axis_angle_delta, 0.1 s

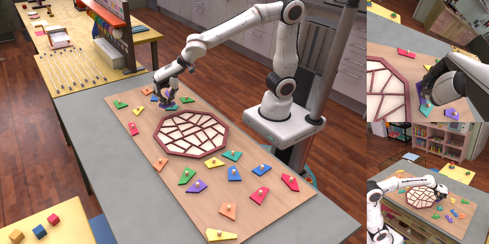R 597 -195 95, 0 -2 -100, 83 -56 1, 2, tips 21 53 177, 34 76 178, 9 76 178, -14 59 86, -30 57 78. Base. Camera 1097 796 797, -41 -69 -60, -85 52 -1

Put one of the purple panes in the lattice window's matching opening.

position: 3.0 6.0 -0.1; rotation: 0.85 -0.22 0.48 0.8; gripper: 0.0; thumb: 0.1 0.4 -0.1; index: -0.1 -0.3 -0.1; middle: 0.0 -0.2 -0.1; ring: 0.0 0.0 0.0; little: 0.1 0.0 0.0
base: 0.0 0.0 0.0
